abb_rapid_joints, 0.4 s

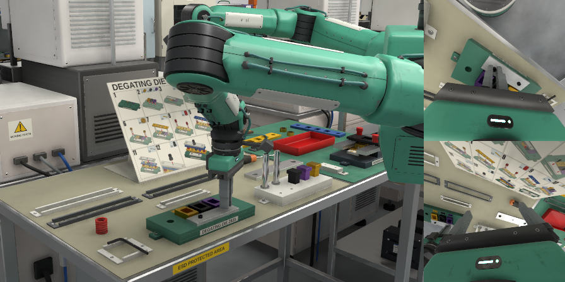R joints 104 42 -95 88 -80 95 -134, 646 -248 244, -1 0 -100, 0 -100 0, 110. L joints 103 26 -119 116 -90 64 82, 472 79 50, 0 0 -100, 10 100 0, 9. Torso joints 610. Base. Camera 181 1216 522, 27 -93 -27, -96 -28 1
T_ROB_R: MoveAbsJ [103.8,41.6,-95.1,88.0,-79.6,94.6,-133.6], vmax, fine, tool0;
T_ROB_R: g_MoveTo 110.0;
T_ROB_L: MoveAbsJ [103.0,26.2,-119.4,116.3,-89.7,63.6,81.6], vmax, fine, tool0;
T_ROB_L: g_MoveTo 8.6;
Set_torso [610.3];
Set_base [0.0,0.0,0.0];

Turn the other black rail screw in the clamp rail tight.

T_ROB_R: MoveAbsJ [103.5,41.7,-95.2,88.2,-79.8,94.2,-133.6], vmax, fine, tool0;
T_ROB_L: MoveAbsJ [102.2,26.3,-119.1,116.2,-90.6,63.9,34.0], vmax, fine, tool0;
T_ROB_L: g_MoveTo 0.4;
Set_torso [614.7];
